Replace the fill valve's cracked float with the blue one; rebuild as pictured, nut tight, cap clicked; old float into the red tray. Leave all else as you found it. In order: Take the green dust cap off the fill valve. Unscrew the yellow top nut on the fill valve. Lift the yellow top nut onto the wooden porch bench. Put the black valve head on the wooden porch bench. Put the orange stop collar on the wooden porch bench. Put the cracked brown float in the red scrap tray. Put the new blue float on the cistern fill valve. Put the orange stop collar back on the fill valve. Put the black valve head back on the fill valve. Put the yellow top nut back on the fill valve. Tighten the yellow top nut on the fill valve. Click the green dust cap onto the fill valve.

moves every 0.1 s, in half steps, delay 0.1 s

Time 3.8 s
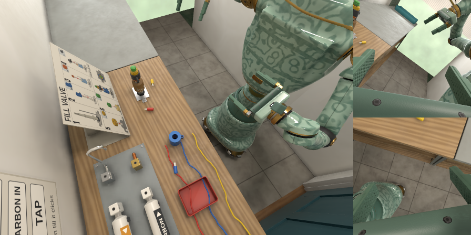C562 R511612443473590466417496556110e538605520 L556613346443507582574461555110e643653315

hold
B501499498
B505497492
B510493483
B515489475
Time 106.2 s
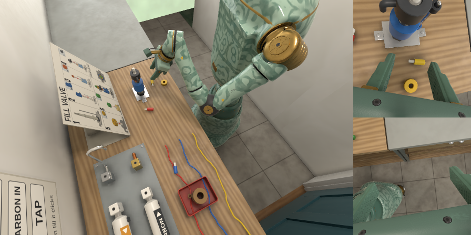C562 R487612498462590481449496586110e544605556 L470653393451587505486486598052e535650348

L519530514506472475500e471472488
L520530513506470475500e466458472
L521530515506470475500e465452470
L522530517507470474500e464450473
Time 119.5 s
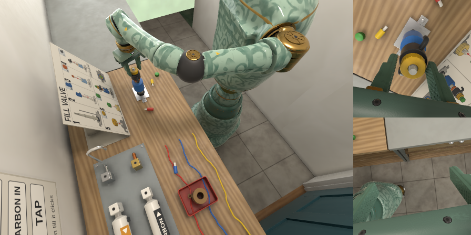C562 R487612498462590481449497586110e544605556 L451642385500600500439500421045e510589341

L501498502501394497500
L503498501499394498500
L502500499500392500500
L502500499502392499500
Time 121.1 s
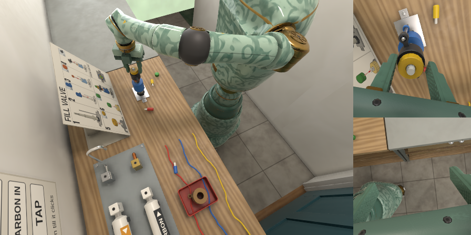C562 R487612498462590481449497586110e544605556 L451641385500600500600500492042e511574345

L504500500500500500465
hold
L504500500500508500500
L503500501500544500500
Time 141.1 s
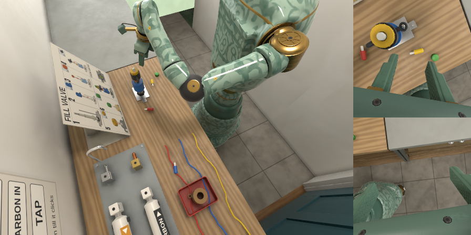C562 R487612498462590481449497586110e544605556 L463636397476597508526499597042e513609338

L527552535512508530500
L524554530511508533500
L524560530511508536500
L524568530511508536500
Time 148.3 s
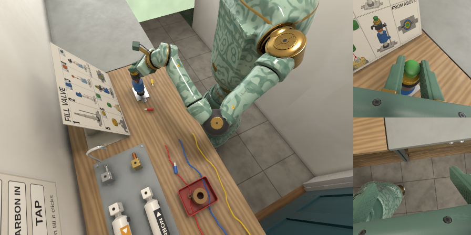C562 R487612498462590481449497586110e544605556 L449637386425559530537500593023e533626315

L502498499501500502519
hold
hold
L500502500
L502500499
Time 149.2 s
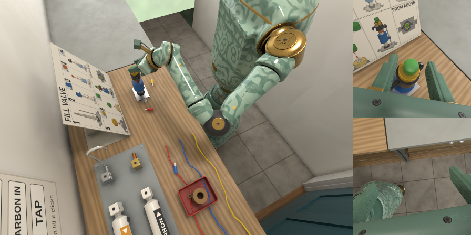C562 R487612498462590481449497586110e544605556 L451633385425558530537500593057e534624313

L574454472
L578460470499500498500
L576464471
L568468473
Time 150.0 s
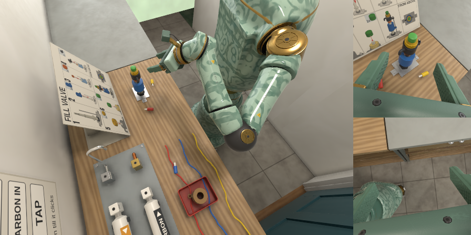C562 R488612498462590481449497586110e544605556 L476619375425559530537500593070e547613298

hold
hold
hold
hold
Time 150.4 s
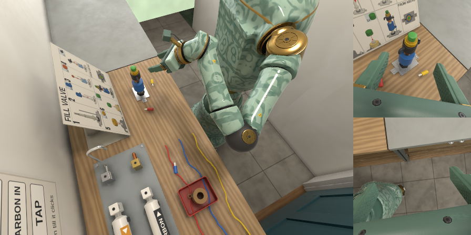C562 R487612498462590481449497586110e544605556 L477618375425559530537500593070e547613297

hold
hold
hold
hold
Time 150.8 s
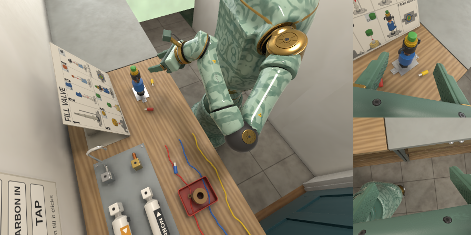C562 R487612498462590481449497586110e544605556 L477618375425559530537500593070e547613297

done
